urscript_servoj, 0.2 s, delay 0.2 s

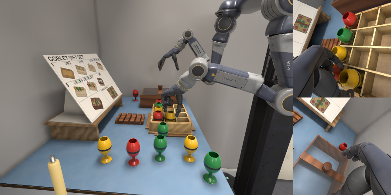R joints 28 12 -5 132 15 -108 -13, 383 -277 253, 0 0 -100, 100 0 0, 96, tips 15 -12 123, 21 106 124, 4 106 125, -13 107 122, -28 104 102. L joints -8 -8 -5 113 12 -69 -35, 389 90 96, 10 12 -99, -71 70 1, 36, tips 15 -11 125, 15 -79 125, 6 -44 67, -10 -42 59, -22 -41 53. Torso joints 684. Base. Camera 440 719 364, 9 -95 -30, -100 -9 -1
servoj([0.4931, 0.2177, -0.0952, 2.2965, 0.2647, -1.8929, -0.2308]) # right
rq_move(0) # right
set_thumb([0.015, -0.012, 0.123]) # right
set_index([0.021, 0.106, 0.124]) # right
set_middle([0.004, 0.106, 0.125]) # right
set_ring([-0.013, 0.107, 0.122]) # right
set_little([-0.028, 0.104, 0.102]) # right
servoj([-0.1463, -0.1429, -0.0860, 1.9680, 0.2116, -1.2120, -0.6186]) # left
rq_move(160) # left
set_thumb([0.015, -0.011, 0.125]) # left
set_index([0.015, -0.079, 0.125]) # left
set_middle([0.006, -0.044, 0.067]) # left
set_ring([-0.010, -0.042, 0.059]) # left
set_little([-0.022, -0.041, 0.053]) # left
set_torso([0.684])
set_base([0.000, 0.000, 0.0000])

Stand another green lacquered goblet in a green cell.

servoj([-0.0859, -0.0490, -0.0230, 2.0843, 0.2268, -1.4220, -0.5967]) # left
rq_move(146) # left
set_thumb([0.015, -0.009, 0.124]) # left
set_index([0.015, -0.085, 0.125]) # left
set_middle([0.007, -0.044, 0.073]) # left
set_ring([-0.010, -0.040, 0.064]) # left
set_little([-0.021, -0.040, 0.059]) # left
